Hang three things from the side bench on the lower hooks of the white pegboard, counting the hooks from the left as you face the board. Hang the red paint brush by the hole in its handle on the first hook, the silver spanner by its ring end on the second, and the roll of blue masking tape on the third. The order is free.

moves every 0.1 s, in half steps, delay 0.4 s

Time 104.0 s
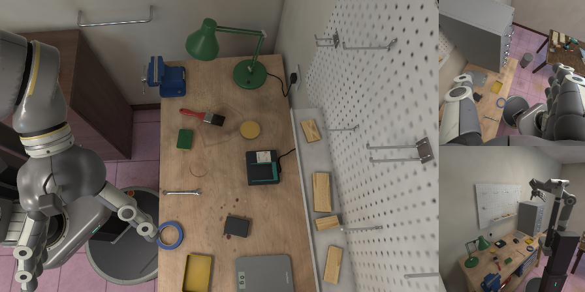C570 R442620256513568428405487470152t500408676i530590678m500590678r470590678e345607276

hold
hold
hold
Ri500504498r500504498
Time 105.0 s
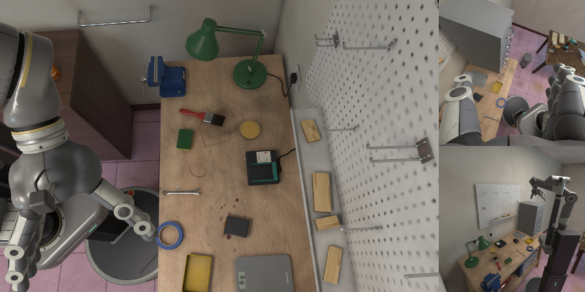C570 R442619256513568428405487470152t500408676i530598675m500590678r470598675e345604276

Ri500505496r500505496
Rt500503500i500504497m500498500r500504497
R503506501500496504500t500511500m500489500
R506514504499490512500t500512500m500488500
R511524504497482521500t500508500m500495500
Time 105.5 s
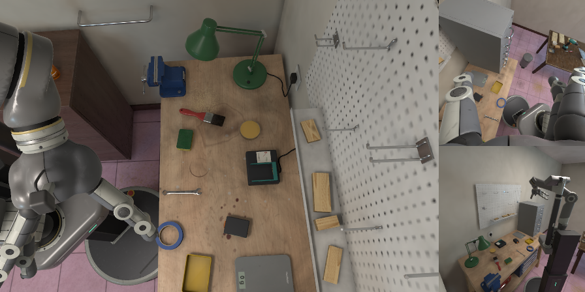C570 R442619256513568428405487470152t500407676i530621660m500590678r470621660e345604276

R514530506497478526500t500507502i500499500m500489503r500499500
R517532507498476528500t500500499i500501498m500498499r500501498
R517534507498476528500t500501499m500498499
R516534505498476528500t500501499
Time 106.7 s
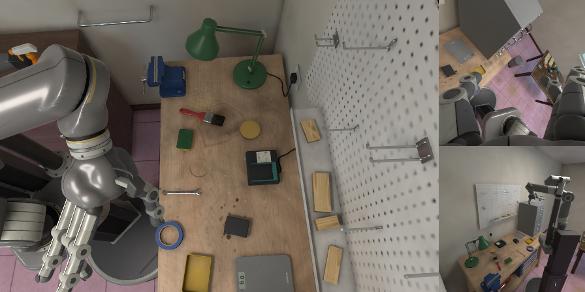C570 R449635259509570429441447440127t500423677i530619662m500574679r470619662e352603276

R511536508498476528500
R510536511497476526500
R510536511499474525500
R507536510500474527500i500503497r500503497
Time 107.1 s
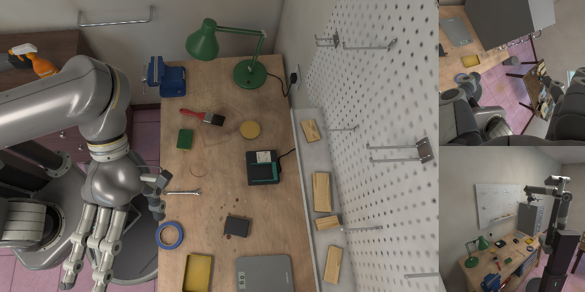C570 R453644261507571430470435431132t500421676i530624658m500577678r470624658e357603276

R506534508500476527500
R505524506500484518500
hold
hold
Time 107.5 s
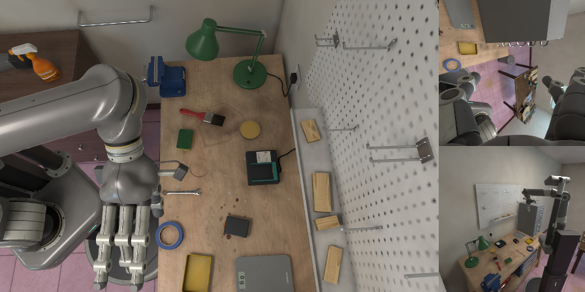C570 R455652263505571430498430429132t500421676i530623659m500577678r470623659e360603276

hold
hold
R502500499
hold
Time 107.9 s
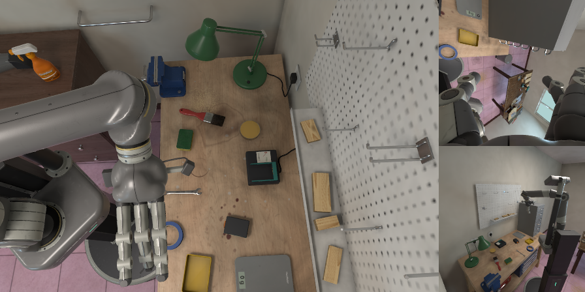C570 R456656264504571430513430429132t500421676i530622659m500577678r470622659e361604276

R502500499
hold
hold
hold
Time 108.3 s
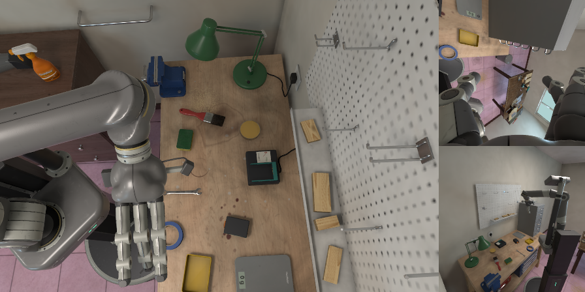C570 R456656264504572430513430429132t500421676i530622659m500577678r470622659e361604276

hold
R502514504499488512500
R506532508498478523500
R509538509498474528500
R509538509500474527500
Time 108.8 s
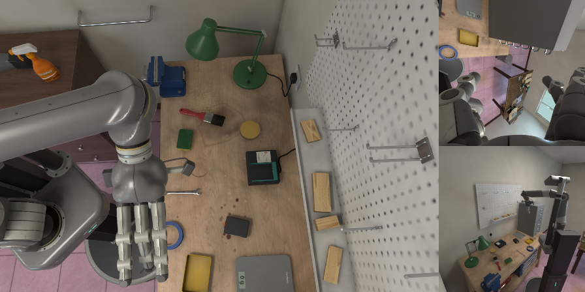C570 R457656264504572430512430429132t500421676i530622659m500577678r470622659e362604276

R506536508500476527500
R504536509500476527500
R505536511500474527500
R504538509500474527500
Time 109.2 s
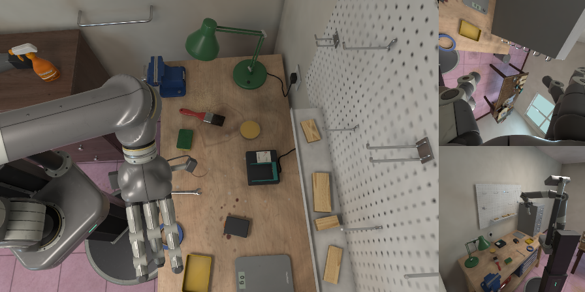C570 R458663266503571430535434434132t500421676i530622659m500577678r470622659e365604277

R504538507500474527500
R502536508500474527500
R503536510500474527500
R501536511499476525500
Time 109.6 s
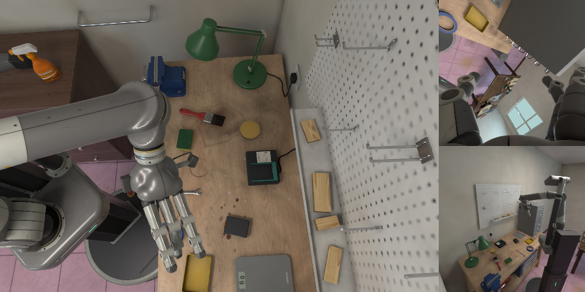C570 R459670268502572430558442442132t500421676i530622659m500577678r470622659e368604277

R502538508499476525500
R502538508500474527500
R502538508500474527500
R500536509500474527500
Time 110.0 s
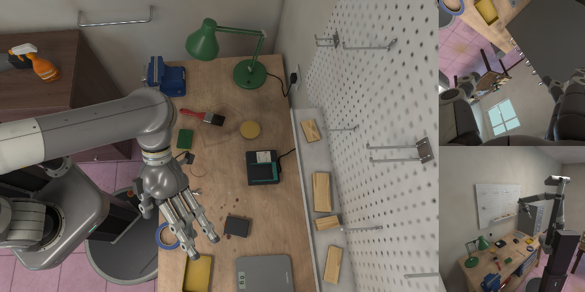C570 R460679270501572430581459459132t500421676i530622659m500577678r470622659e373605278

R500536509500474527500
R499538507500476527500
R499538507502474526500
R499536507501474524500
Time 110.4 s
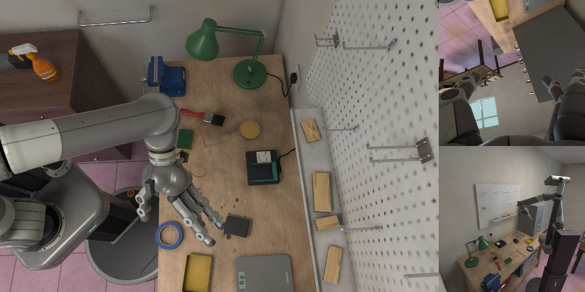C570 R460687272500571430593475474132t500421676i530622659m500577678r470622659e377606278

R496536506499474525500
R496536506500474527500
R497536508500474527500
R496536506500474527500
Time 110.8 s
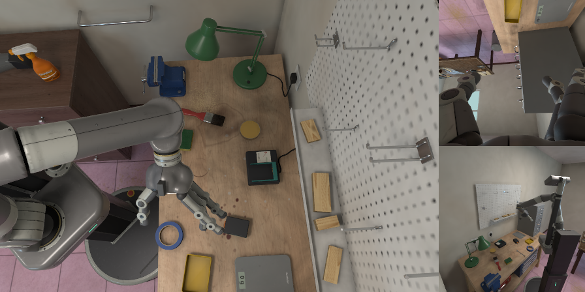C570 R460696274499571429600498496132t500421676i530622659m500577678r470622659e382608279

R495536507499474525500
R496536506501474524500
R496536506500474527500
R496536504500476527500
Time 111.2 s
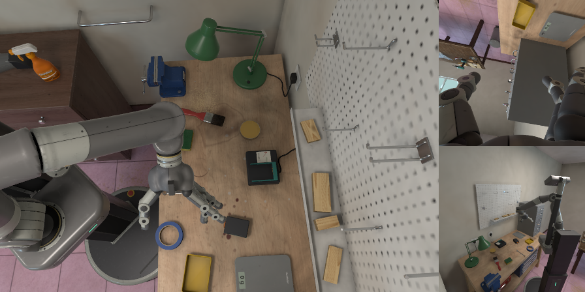C570 R459705275499570429597519517132t500421676i530622659m500577678r470622659e387609280

R496536504500476527500
R496536504502474526500
R494536505502474526500
R493534504499474525500
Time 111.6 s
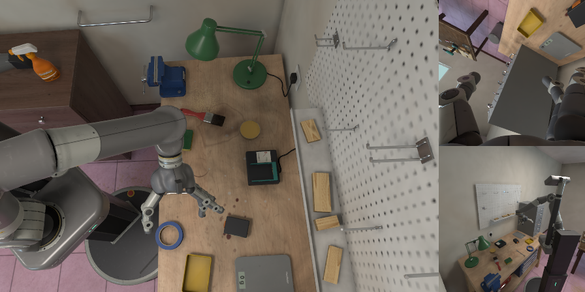C570 R459712277499570428588535533132t500421676i530622659m500577678r470622659e390611280

R493534504499474525500
R493534504500474527500
R492534502500474527500
R492534502501474524500
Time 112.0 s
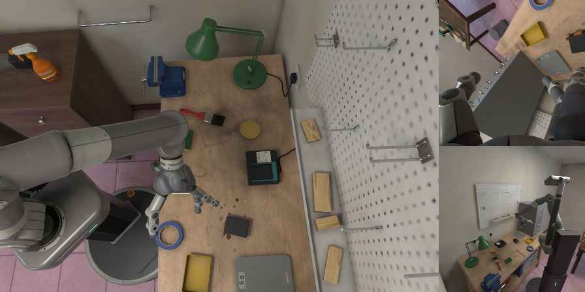C570 R458720278499569428570552549132t500421676i530622659m500577678r470622659e395613281

R492534502501474524500
R492534502500474527500
R492534502500474527500
R495534503499474525500
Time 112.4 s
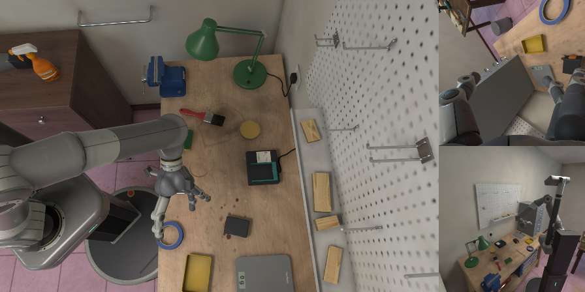C570 R456729279499569427543566562132t500421676i530622659m500577678r470622659e400616282

R492532502499474525500
R489532501500474527500
R490532498500474527500
R492532497499474525500
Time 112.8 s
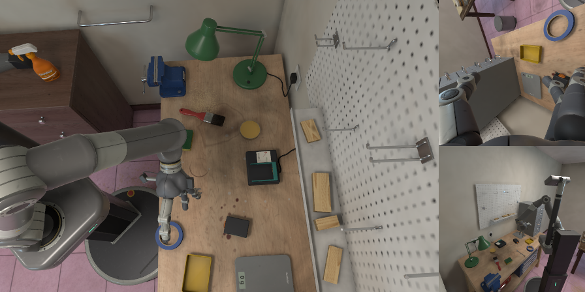C570 R454736279500568427516572568132t500421676i530622659m500577678r470622659e405619282

R490530498499474525500
R488530499500474527500
R488530499500474527500
R490530498499474525500
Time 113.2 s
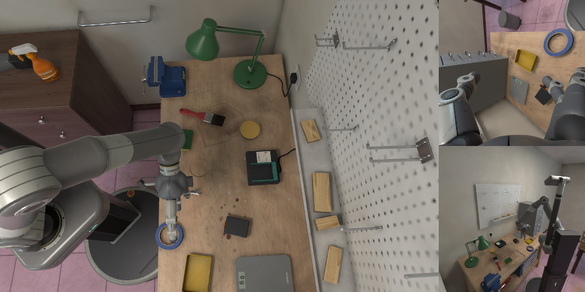C570 R452744279501568427487573567132t500421676i530622659m500577678r470622659e409622283

R490530498499474525500
R487530497499474525500
R489530496499474525500
R490528498500474527500
